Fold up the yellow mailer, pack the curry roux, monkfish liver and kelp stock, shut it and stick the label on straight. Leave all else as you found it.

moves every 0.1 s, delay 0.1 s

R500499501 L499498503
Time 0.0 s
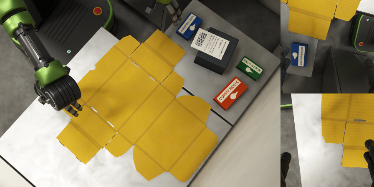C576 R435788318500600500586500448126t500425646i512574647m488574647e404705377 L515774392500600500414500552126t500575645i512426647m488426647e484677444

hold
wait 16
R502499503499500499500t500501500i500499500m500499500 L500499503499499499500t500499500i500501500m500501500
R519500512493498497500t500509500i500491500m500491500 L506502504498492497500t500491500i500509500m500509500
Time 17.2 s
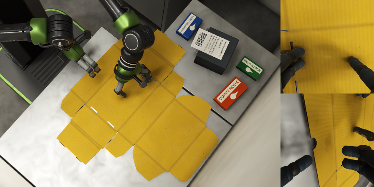C576 R457804346547579460560438449046t500468630i512531631m488531631e356736353 L496808335518597483423503436079t500549646i512452647m488452647e449734422

R499512486
R506505484
R509499481 Lt500508500
R509490477
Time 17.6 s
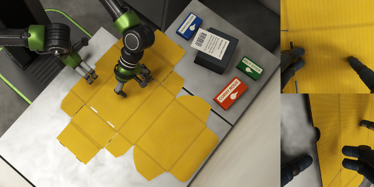C576 R456808341547579460560438449045t500468630i512531631m488531631e357736354 L496808335518597483423503436079t500549646i512452647m488452646e449734422

R508481474
R510476472501500502500
R513476471502500503500t500501499
R516479470504500504500 Lt500508500
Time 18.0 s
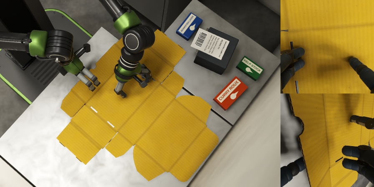C576 R459802333547579461561439449048t500465630i512531631m488531631e360736354 L496808336518597483423503436080t500549646i512452647m488452646e449734422

R518483468504500505500t500504499
R521489467505500505500t500506499
R524495467504500506500t500507498
R526503469504500505500t500507498 Lm500498502
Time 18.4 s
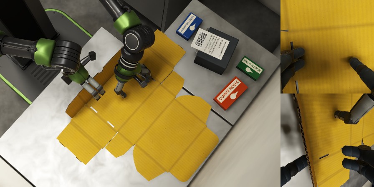C576 R464797324542583465564445446049t500465630i512531631m488531631e370736352 L496808336518597483423503436080t500549646i512452647m488452646e449734422

R526508472503500504500t500507498
R520508480
Rt500506499
hold
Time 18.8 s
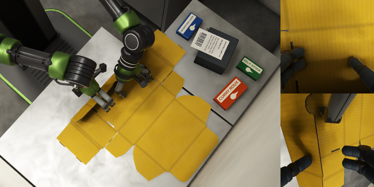C576 R471798317539586468566450444045t500469629i512531631m488531631e380735349 L496808335518597483423503436080t500549646i512452647m488452647e449734422

hold
R502502498500500500500t500502500
Lm500497501
R496498503500497500500t500496506i500505505m500505505
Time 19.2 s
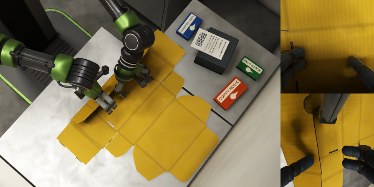C576 R472798316538586468566450444043t500471628i512531631m488531631e380735349 L496808335518597483423503436080t500549646i512452647m488452647e449734422

R484492511500491500500t500494507
R471488517502493500500t500493507
R463489519505501498500t500494505
R460492518509514496500t500496502
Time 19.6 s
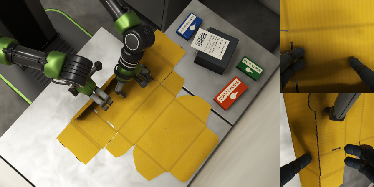C576 R466795320541587471569450448054t500465635i512536635m488536635e375736351 L496808335518597483423503436080t500549646i512452647m488452646e449734422

R459495516512526495500t500497501
R460498514515533494500t500500499
R460499513516537494500t500501498
R461501513516538494500 Lt500509500
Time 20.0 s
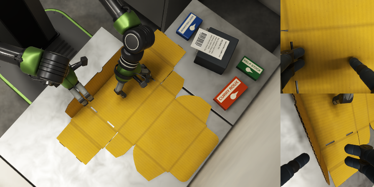C576 R453794325538588472548455425057t500462636i512536636m488536636e361736355 L496808335518597483423503436080t500549646i512452647m488452646e449734422

R462502512516538494500t500501498
R469511509515536494500
R479524505514531495500
R492533498511524497500
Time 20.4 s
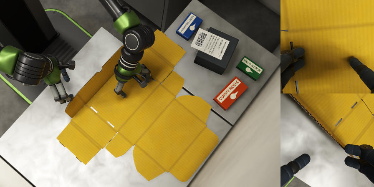C576 R440796329531591473505470405056t500463634i512536636m488536636e346734363 L496808335518597483423503436080t500549646i512452647m488452646e449734422

R503535490508516498500
R512527481t500499502i500501502m500501502
R517516475501502500500
R521506473499495502500t500498503i500502503m500502503
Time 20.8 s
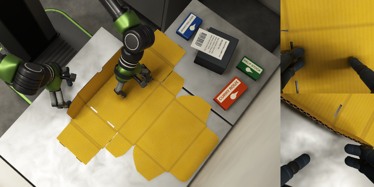C576 R441805326529592475491477403057t500463635i512536636m488537636e348734363 L496808335518597483423503436080t500549646i512452647m488452646e449734422

R524499475497490503500i500502503
R528497480496485504500t500505493i500496493m500495493
R532498486495482505500t500505493i500496493m500495493
R532499493494479506500t500512493i500489493m500488493
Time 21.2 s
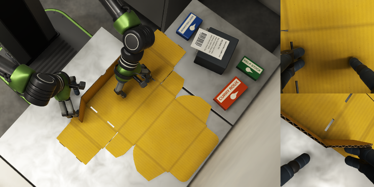C576 R448805319529592476503474404053t500464634i512534635m488535635e358736358 L496808335518597483423503436080t500549646i512452647m488452646e449734422

R529500500493478507500t500512497i500489497m500489497 Lm500497502
R524501506493477507500t500511499i500490499m500489499
R519502510493477507500t500501499i500499499m500499499
R515502513493476506500t500503497i500497498m500498498 Lm500496501
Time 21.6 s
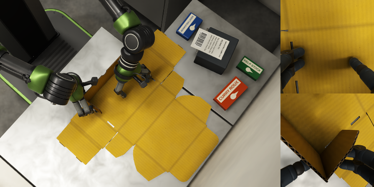C576 R457805319528593475528467410030t500476629i512524631m488523631e368736352 L496808335518597483423503436080t500549646i512452647m488452647e449734422

R513501515493476506500t500509494i500493496m500495497 Lt500510499
R509502517494478506500t500514492i500490495m500491496
R507502517495481506500t500510495i500492497
R504501515495484505500t500510497i500491498m500491498 Lt500510500
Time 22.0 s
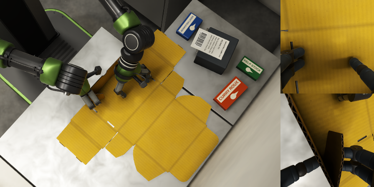C576 R461806325529593476555463425015t500485623i512517627m488517627e373736351 L496808335518597483423504436080t500549645i512452647m488452646e449734422

R501501511496486504500t500506500i500492499
R499501506497490503500t500505501i500492499m500494500
Rt500505500i500493499m500494499
Rt500504501i500495500m500495500
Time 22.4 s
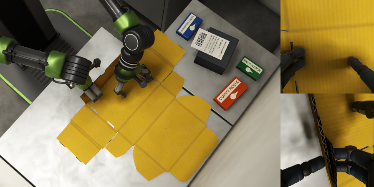C576 R461806328529593475565462434005t500490624i512512627m488511626e374736351 L496808335518597483423503436080t500549645i512452647m488452646e449734422

Rt500502502i500497501m500497500
Rt500500503i500498501m500498500
Rt500498503i500499501m500499500 Lt500510501
Rt500497503i500500501m500500499
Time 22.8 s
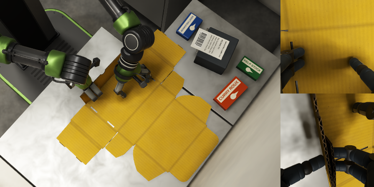C576 R460805328529593476566462435005t500489627i512512629m488510628e374736351 L496808335518597483423503436080t500549645i512452647m488452646e449734422

Rt500497502i500501501m500501500
Rt500499501i500500501m500501501
Rm500501502
R500498498i500499500
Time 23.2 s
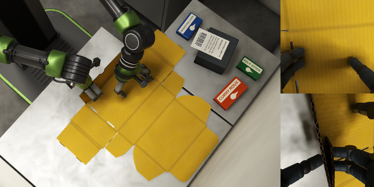C576 R461806328529593476566462435009t500486629i512513630m488511629e374736351 L496808336518597483423503436080t500549646i512452647m488452646e449734422

R500493497i500500499m500499499
R500487495t500499499i500501499m500500498
R500483495t500498499i500503499m500502498
R500478493t500497499i500504500m500504500
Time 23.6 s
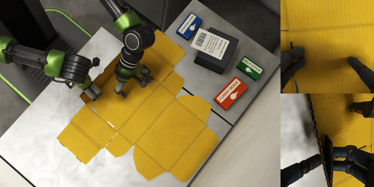C576 R460802327529593476566462435012t500483630i512514630m488512627e374736351 L496808336518597483423503436080t500549646i512452647m488452646e449734422

R498469490t500494499i500508500m500508501 Lt500511500
R499464483499496498500t500485499i500517500m500517502 Lt500511499
R502466473497488493500t500483499i500516500m500515502 Lm500495502
R508476461496477491500t500485499i500510500m500511502
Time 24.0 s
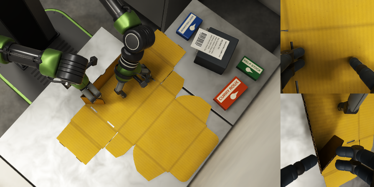C576 R460791323532592476567460438040t500470629i512528630m488525629e373736351 L496808336518597483423503436080t500549646i512452647m488452646e449734422

R517490448496465493500t500495500i500503500
R524500439497456495500t500502501m500503501
R528506435496451494500
R528508434496450492500t500503500 Lm500494501
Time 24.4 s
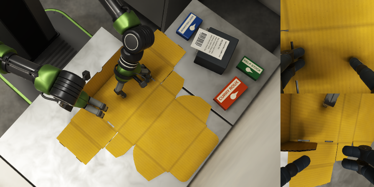C576 R467789305548587491583452473048t500466629i512531630m488530631e380735346 L496808336519597483423504436080t500549646i512452647m488452647e449734422

R528510434496449490500t500502500
R526515438496450490500
R523524446497450491500
R518533458499453493500 Lm500494500
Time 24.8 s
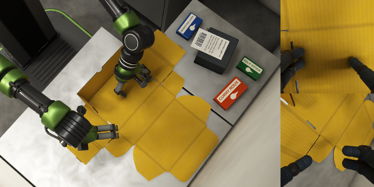C576 R477793286555581518578442523046t500468629i512531630m488531631e393729332 L496808335518597483423504436080t500549645i512452647m488452647e448734422

R514538470500458495500
R510538479500463497500
R506528488500474498500
R503516494
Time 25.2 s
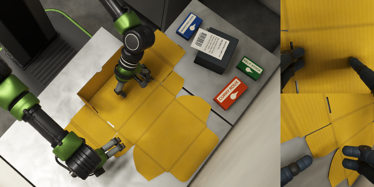C576 R481805278546579542558438553046t500468629i512531630m488531631e406719317 L496808335518597483423503436080t500549645i512452647m488452646e449734422

hold
hold
hold
hold
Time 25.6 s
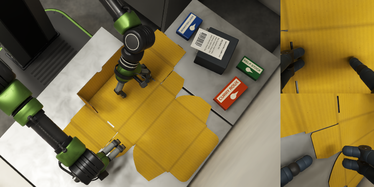C576 R481806278544579543556438555046t500468629i512531630m488531631e407717316 L496808335518597483423503436080t500549645i512452647m488452646e449734422

Lm500494502
hold
R501502500
R502505501
R503506502
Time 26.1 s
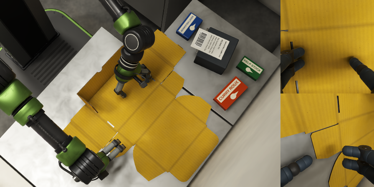C576 R481807278544579543556438555046t500468629i512531630m488531631e408717316 L496808335518597483423503436080t500549645i512452647m488452647e449734422

R504507503
R505505505
R506504506
R507503507
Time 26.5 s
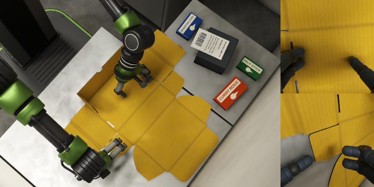C576 R482808279544579543556438555045t500469629i512531630m488531631e409716315 L496808335518597483423503436080t500549645i512452647m488452647e448734422

R507502508
R506502506
Rt500498501
Lt500512500
